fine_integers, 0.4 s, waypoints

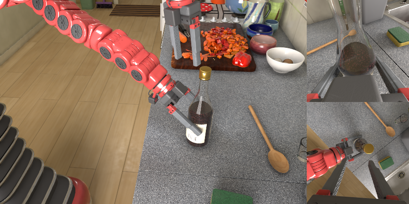R 757 -118 289, 16 1 -99, 72 -69 11, 54. L 816 -120 80, 76 -31 -57, -38 -93 -1, 80. Camera 743 -733 616, -9 79 -61, 99 11 -1
75689,-11796,28930,28288,12178,2298,5400,81551,-11998,7987,25910,-5142,13529,8000

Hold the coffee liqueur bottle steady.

75683,-11791,28900,28293,12181,2272,5400,82159,-12129,7699,25910,-5149,13495,8000
